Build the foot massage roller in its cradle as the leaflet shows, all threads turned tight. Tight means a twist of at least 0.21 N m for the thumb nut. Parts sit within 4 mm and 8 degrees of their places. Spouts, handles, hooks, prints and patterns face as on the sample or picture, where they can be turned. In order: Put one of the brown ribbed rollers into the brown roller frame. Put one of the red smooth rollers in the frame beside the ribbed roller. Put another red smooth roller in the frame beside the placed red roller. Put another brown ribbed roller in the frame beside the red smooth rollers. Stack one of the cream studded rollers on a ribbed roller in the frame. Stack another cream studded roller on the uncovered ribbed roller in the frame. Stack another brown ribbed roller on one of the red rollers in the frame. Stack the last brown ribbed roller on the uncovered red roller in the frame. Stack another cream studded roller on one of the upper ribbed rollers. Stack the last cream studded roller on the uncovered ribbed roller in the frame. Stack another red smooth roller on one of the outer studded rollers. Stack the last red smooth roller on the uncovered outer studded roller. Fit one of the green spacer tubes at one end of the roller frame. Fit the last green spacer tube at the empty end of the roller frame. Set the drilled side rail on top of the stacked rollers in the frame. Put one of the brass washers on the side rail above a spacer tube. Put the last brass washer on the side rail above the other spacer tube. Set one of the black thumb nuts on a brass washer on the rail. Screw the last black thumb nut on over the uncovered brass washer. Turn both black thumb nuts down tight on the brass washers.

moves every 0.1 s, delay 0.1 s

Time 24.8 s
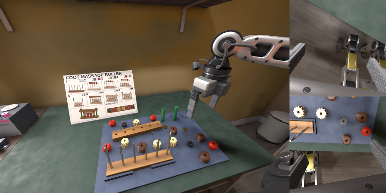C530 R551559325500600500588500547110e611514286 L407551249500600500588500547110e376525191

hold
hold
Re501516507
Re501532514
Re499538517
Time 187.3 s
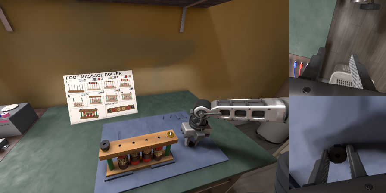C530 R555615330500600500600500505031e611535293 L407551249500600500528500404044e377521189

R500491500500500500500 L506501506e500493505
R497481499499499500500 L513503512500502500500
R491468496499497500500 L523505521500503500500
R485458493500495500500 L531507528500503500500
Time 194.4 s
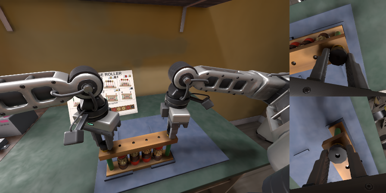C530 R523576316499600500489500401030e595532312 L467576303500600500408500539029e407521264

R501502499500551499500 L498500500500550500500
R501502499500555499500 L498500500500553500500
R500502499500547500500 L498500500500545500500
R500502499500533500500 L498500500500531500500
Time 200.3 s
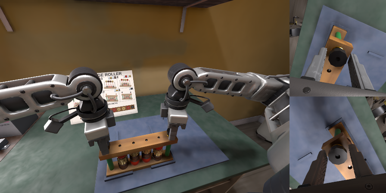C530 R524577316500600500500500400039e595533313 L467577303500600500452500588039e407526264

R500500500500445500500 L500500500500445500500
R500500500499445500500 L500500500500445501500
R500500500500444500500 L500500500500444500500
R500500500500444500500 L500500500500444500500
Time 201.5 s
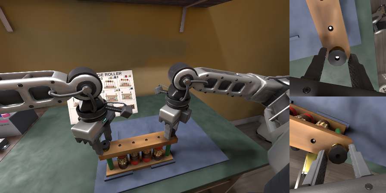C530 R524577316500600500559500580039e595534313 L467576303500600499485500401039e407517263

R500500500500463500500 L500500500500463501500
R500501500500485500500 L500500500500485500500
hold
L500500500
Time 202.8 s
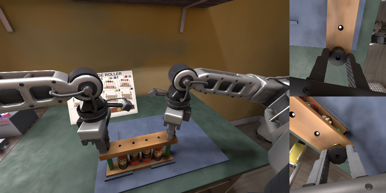C530 R524578316500600500556500583031e595535313 L467577303500600500489500401030e408517263

R500500500500556500500 L500500499500555500500
R500500500500556500500 L500500499500556500500
R500500500500556500500 L500500499499556500500
R500500500500556500500 L500500499499556500500
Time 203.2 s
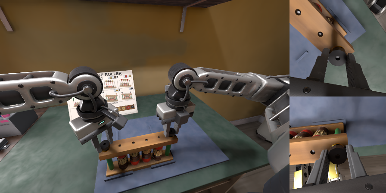C530 R524577316500600500599500514031e595534312 L467576303500600500419500441030e407519263

R500500500500556500500e500497499 L500500499500556499500
R501500500500556500500 L500500499499556499500
R501500500500556500500 L500500499499555500500
R501500500500556500500 L499500499500555500500
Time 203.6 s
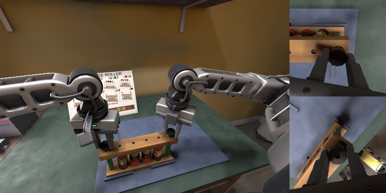C530 R524578316500600500583501444031e595533312 L467577303500600500401500510030e407522264

R501500500500556500500 L499500499500556500500
R501500500499556500500 L499500499500556500500
R501500500499556500500e501496499 L499500500499556500500e499505500
R501500500500556500500 L499500499499556500500
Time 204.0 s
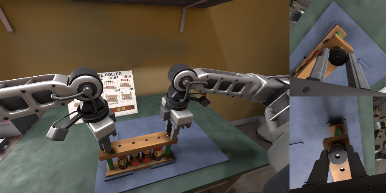C530 R523578316500600500514500401031e595534312 L467577303500600500440500580030e407525264

R501500500500556500500 L499500499500555500500
R501500500499556500500 L499500500500555500500
R501500500499556500500 L499500500500556500500
R501500499500556500500 L499500500500556500500
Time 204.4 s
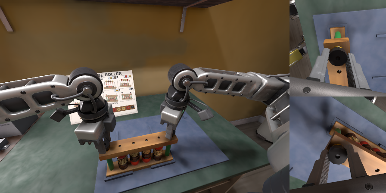C530 R524578316500600500429500430031e595533312 L467577303500600500529500596030e407527265

R501500499500556500500 L499500500500556500500
R501500499499556500500e502497498 L499500500500555500500
R501500499499556500500 L499500500500555500500
R500500499500556500500 L499500500500556500500
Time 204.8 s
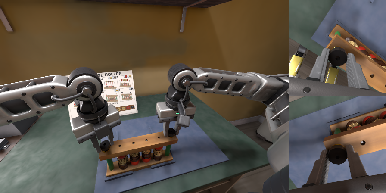C530 R524578316500600500400500496031e595532312 L467576303500600500585500552030e407528265

R500500499500556500500 L499500500500556500500
R500500499500556500500 L499500500500556500500
R500500499500556500500 L500500501500556500500
R500500500500554500500e502497499 L500500501500554500500
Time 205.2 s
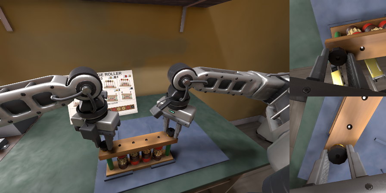C530 R524577316500600500430500571031e595532312 L467576303500600500596500472030e407530265

R500500500500537500500 L500500500500537500500
R500500500500515500500 L500500500500515500500
hold
hold
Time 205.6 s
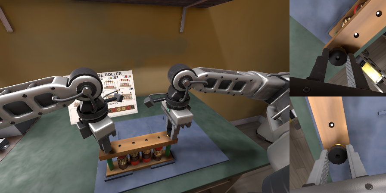C530 R524578316500600500476500597031e595532312 L467577303500600500568500426030e407531265

R500500500500500500510 L500500500500500500510
R500500500500500500508 L500500500500500500508
hold
hold
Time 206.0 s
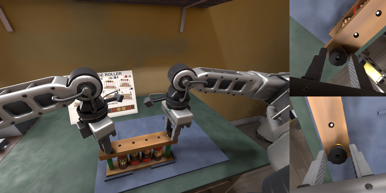C530 R524578316500600500477500597041e595532312 L467577303500600500568500426038e407531265

R500500500500492500500 L500500500500491500500
R500500500500470500500 L500500500500470500500
R500500500500452500500 L500500500500452500500
R500500500500445500500 L500500500500446500500
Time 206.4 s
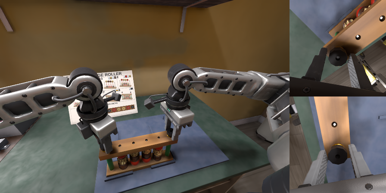C530 R524578316500600500458500591039e595532312 L467577303500600500581500441038e407530265

R500500500500444500500 L500500500500445500500
R500500500500444501500e501498498 L500500500500444500500
R500500500500444500500 L500500500500444500500e501494500
R500499500500444500500 L500500500500444500500
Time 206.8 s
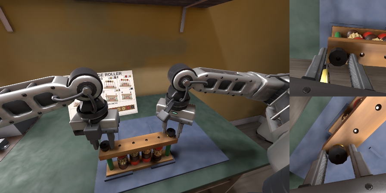C530 R524578316500600500405500531039e595532312 L467577303500600500598500519038e407529265

R500500500500444500500 L500500500500444500500
R500500500500444500500 L500500500500445500500
R500500500500444500500 L500500500500445500500
R500500500500444500500 L500500500500444500500
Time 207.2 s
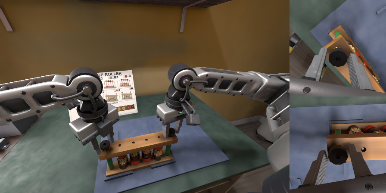C530 R524577316500600500419500441039e595532312 L467576303500600500543500590038e407527264

R500500500500444500500 L500500500500444500500
R500500500500444500500e501497499 L500500500500444500500
R500500500500445500500 L500500500500445500500
R500500500500445500500 L500500500500445500500
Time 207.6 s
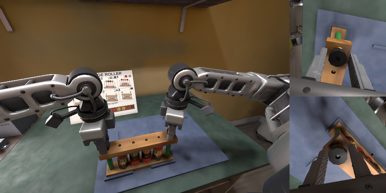C530 R524578316500600500489500401039e595532312 L467577303500600500462500592038e406525264

R500500500500444500500 L500500500500444501500
R500500500500444500500 L500500500500444501500
R500500500500444500500 L500500500500445500500
R500500500500444500500 L500500500500445500500
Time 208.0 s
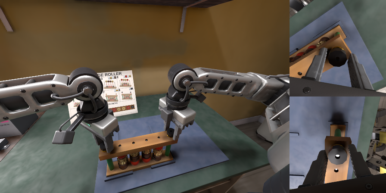C530 R524578316500600500558500419039e595533312 L467577303500600500410500544038e407524264

R500500500500444500500 L500500500500444500500e501492499
R500500500500444500500e499498499 L500500500500444500500
R500500500500444500500 L500500500500444500500
R500500500500444500500 L500499500500445500500
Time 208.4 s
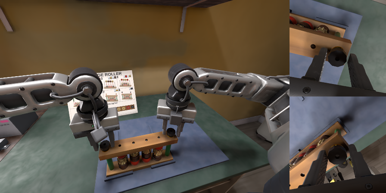C530 R524578316500600500599500489039e595533312 L467577303500600500407500463038e407521264

R500500500500444500500 L500500500500445500500
R500500500500444500500 L500500500500444500500
R500500500500444499500 L500500500500444500500
R500500500500444499500e499499502 L500500500499445501500
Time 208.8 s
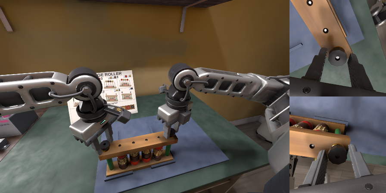C530 R524577316499600500575500566039e595534312 L467577303500600500465500406038e407518263

R500500500500453500500 L500500500499453500500
R500500500500474500500 L500500500500474500500
hold
hold
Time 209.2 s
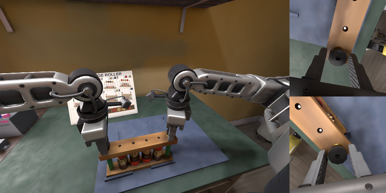C530 R524578316500600500520500598039e595535313 L467577303500600500527500404038e408516263

hold
R500500500500500500483 L500500500500500500483
hold
hold
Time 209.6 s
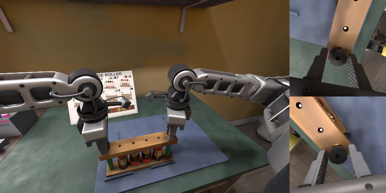C530 R524578316500600500520500598030e595535313 L467577303500600500528500404030e408516263

hold
R500500500500509500500 L500500500500509500500
R500500500500531500500 L500500500500530500500
R500500500500548500500 L500500500500548500500
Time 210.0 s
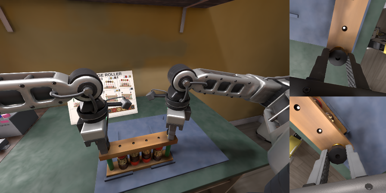C530 R524578316500600500539500592030e595535313 L467577303500600500508500400030e408517263

R500500500500554500500 L500500500500554500500
R500500500500556500500e501497499 L500500500500555500500e499504500
R500500500500556500500 L500500499500556499500
R500500500500556500500 L500500499500556499500
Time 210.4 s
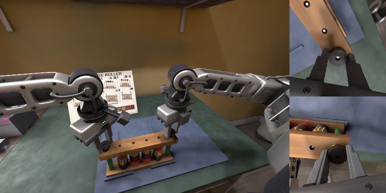C530 R524578316500600500594500534030e595534313 L467577303500600500433500426030e407519263

R500500501500556500500 L500500499500556500500
R500500501500556500500 L500500499500556500500
R501500501500556500500 L500500499500556499500
R501500500500556500500e501496499 L500500499500555499500e499505500
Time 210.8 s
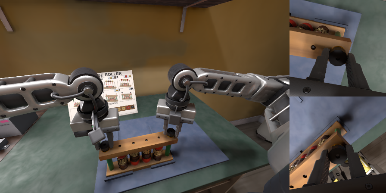C530 R524578316500600500593500463030e595534312 L467577303500600500401500490030e407521264

R501500500500556499500 L499500499500555499500
R501500500500556499500 L499500499500556500500
R501500500500556499500 L499500499499556500500
R501500500500556499500 L499500500499556500500
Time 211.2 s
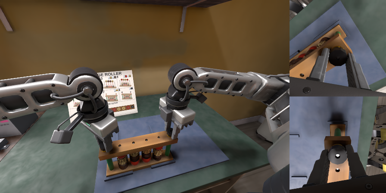C530 R523577316500600500535500406030e595533312 L467577303500600500425500566030e407523264

R501500500500556499500 L499500500499556500500
R501500500500556500500e500498499 L499500500500555500500
R501500500500556500500 L499500500500555500500
R501500500500556500500 L499500500499556500500
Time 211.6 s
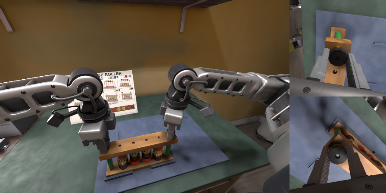C530 R524578316500600500454500411030e595533312 L468577303500600500499500600030e407526264

R501500500500556500500 L499500500499556500500
R501500499500556500500e500497499 L499500500500555500500
R501500499500556500500 L499500500500555500500
R501500500499556500500 L499500500500556500500
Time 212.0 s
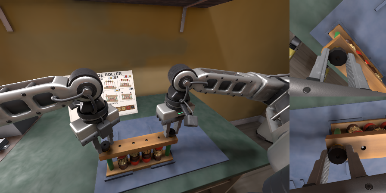C530 R524578316500600501403500475030e595533312 L467577303500600500573500569030e407528264

R501500500499556500500 L499500501500556500500
R501500500500556500500 L499500501500556500500
R500500499500556500500 L499500501500556500500
R500500499500556500500e500496499 L500500500500555500500
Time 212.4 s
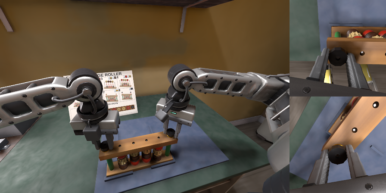C530 R524578316500600500416500555030e595533312 L467577303500600500600500492030e407530265

R500500500500556500500 L500500500500555500500
R500500500500547500500 L500500501500547500500
R500500500500526500500 L500500501500526500500
L500500500500508500500
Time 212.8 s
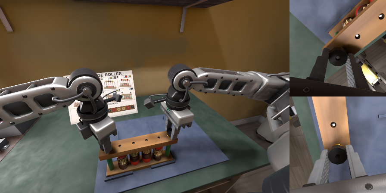C530 R524578316500600500474500597030e595532312 L467577303500600500570500428030e407531265

R500500500500501500500
hold
R500500500500500500510 L500500500500500500510
L500500500500500500508
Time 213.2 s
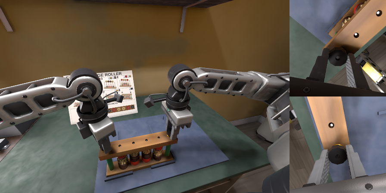C530 R524578316500600500477500597035e595532312 L467577303500600500568500426030e407531265

hold
hold
R500500500500491500500 L500500500500491500500
R500500500500470500500 L500500500500470500500
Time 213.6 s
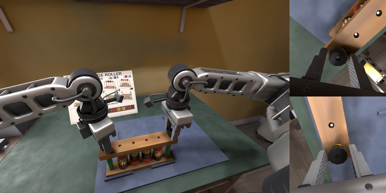C530 R524578316500600500472500596040e595532312 L467577303500600500571500430038e407531265

R500500500500452500500 L500500500500452500500
R500500500500445500500 L500500500500446500500
R500500500500444500500 L500500500500445500500
R500500500500444500500e501498499 L500500500500444500500
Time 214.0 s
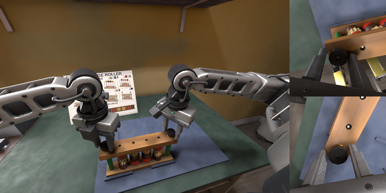C530 R524578316500600500419500558040e595533312 L467577303500600500599500488038e407530265

R500501500500444500500 L500500500500444500500
R500500500500445500500 L500500500500444500500e501493500
R500500500500445500500 L500500500500444500500
R500500500500444500500 L500500500500445500500
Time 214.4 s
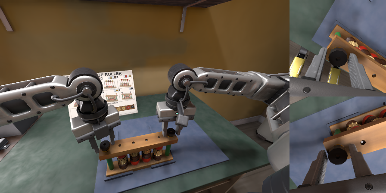C530 R524578316500600500402500479040e595532312 L467577303500600500576500565038e407528265

R500500500500444500500 L500500500500445500500
R500500500500444500500 L500500500500444500500
R500500500500444500500 L500500500500444500500
R500500500500444500500e501498499 L500500500500444500500
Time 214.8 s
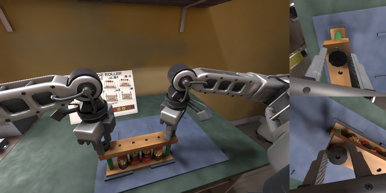C530 R524578316500600500450500413040e595533312 L467577303500600500503500600038e406527264

R500500500500444500500 L500500500500444500500
R500500500500444500500 L500499500500445500500
R500500500500444500500 L500499500500445500500
R500500500500444500500 L500500500500444500500
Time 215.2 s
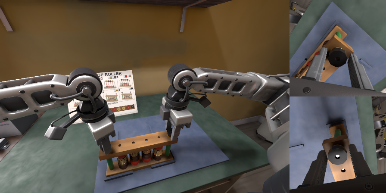C530 R524578316500600500531500405040e595533312 L467577303500600500428500570038e406525264

R500500500500444500500 L500501500500444500500
R500500500500444500500e501499499 L500500500500445500500
R500500500500444500500 L500500500500445500500
R500500500500444500500 L500500500499444500500
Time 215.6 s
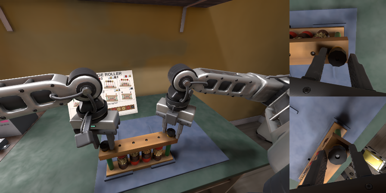C530 R524578316500600501591500459040e595534312 L467577303500600500400500494038e406523264

R500500500499444500500 L500500500499444500500
R500500500500444500500 L500500500500444501500
R500500500500444500500e500498500 L500500500500445501500e502490499
R500500500500445500500 L500500500500445500500
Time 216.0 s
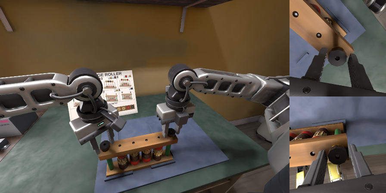C530 R524578316500600500591500540040e595534312 L467577303500600500438500422038e407521264

R500500500500445500500 L500500500500444500500
R500500500500444500500 L500500500500444500500
R500500500500452500500 L501500500500453500500
R500500500500474500500 L500500500500474500500
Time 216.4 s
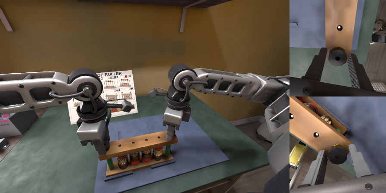C530 R524578316500600500533500594040e595534312 L467577303500600500514500401038e407517263

hold
hold
hold
R500500500500500500482 L500500500500500500483
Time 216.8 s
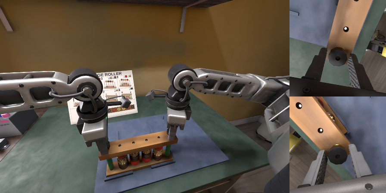C530 R524578316500600500520500598040e595534312 L467577303500600500528500404038e408516263

hold
hold
hold
R500500500500509500500 L500500500500509500500
R500500500500530500500 L500500500500530500500
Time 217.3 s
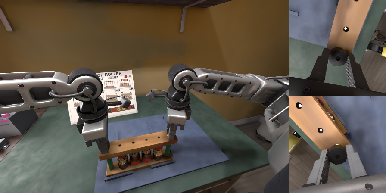C530 R524578316500600500520500598030e595534312 L467577303500600500528500404029e408516263

R500500500500548500500 L500500500500548500500
R500500500500555500500e500496500 L500500500500555500500e500504501
R500500500500556500500 L500500500500556500500
R500500500500556500500 L500500500500556500500
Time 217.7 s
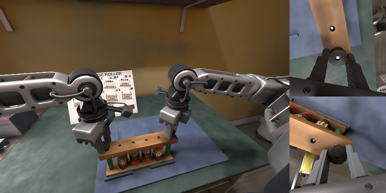C530 R524578316500600500572500569030e595534312 L467577303500600500468500405029e407518263

R500500500500556500500 L500500499500555500500
R500500500500556500500 L500500499500555500500
R500500500500550500500 L500500499500550500500
R501500500500536500500 L500500499500536499500
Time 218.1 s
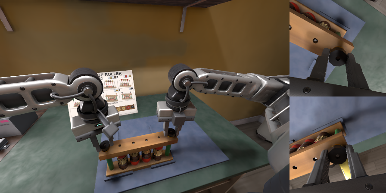C530 R524578316500600500600500493030e595534312 L467577303500600500409500459029e407521264

R501500500500524500500 L500500499500524499500
R501500500499519500500e500496500 L500500499499520500500e498502499
R501500500499518500500 L499500499499519500500
R501500500500519500500 L499500499500518500500
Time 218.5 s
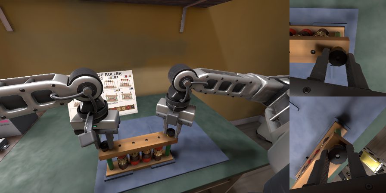C530 R524578316500600500588500452030e595533312 L467577303500600500400500502029e407522264

R501500500500524499500 L499500499500524500500
R501500500500538499500 L499500499499538500500
R501500500500545500500 L499500499499544500500
R501500500500535499500 L499500499500535500500
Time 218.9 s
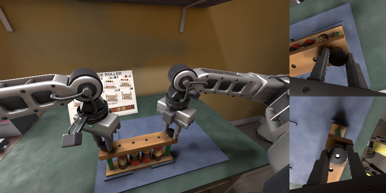C530 R523578316500600500562500421030e595533312 L467577303500600500409500541029e407524264

R501500500500524499500 L499500499500524500500
R501500500500519500500 L499500500499519500500
R501500500500519500500 L499500499499518500500
R501500500500519500500 L499500499500518500500
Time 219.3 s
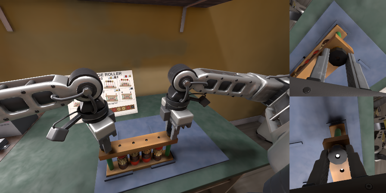C530 R524578316500600500523500403030e595533312 L467577303500600500434500575029e407525264

R501500500500524500500 L499500499500524500500
R501500500500538500500e500497499 L499500500500538500500
R501500500500550500500 L499500500500550500500
R501500500499555500500 L499500500500555500500
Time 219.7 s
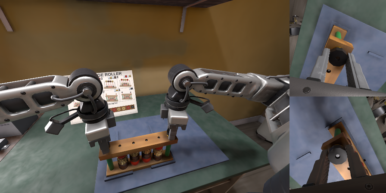C530 R523578316500600500483500402030e595533312 L467577303501600500469500595029e406526264

R501500500499550500500 L499500500500550500500
R501500500500536500500 L499500500500536500500
R501500500500524500500 L499500500500524500500
R501500500499520500500 L499500500500519500500
